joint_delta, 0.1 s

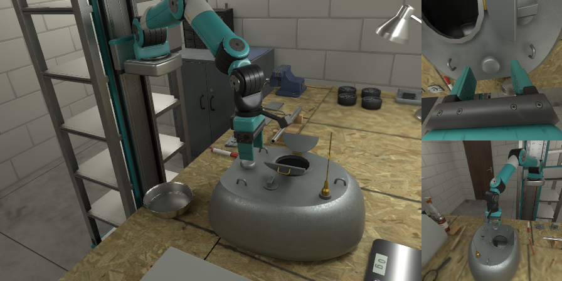R joints 28 65 64 0 48 -32, 768 -382 1087, 5 -2 -100, 8 -100 3, 62. Torso joints 927. Camera 1098 -1082 1529, -48 74 -47, 86 51 -8

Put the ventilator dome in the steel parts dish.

R500514487504531500500
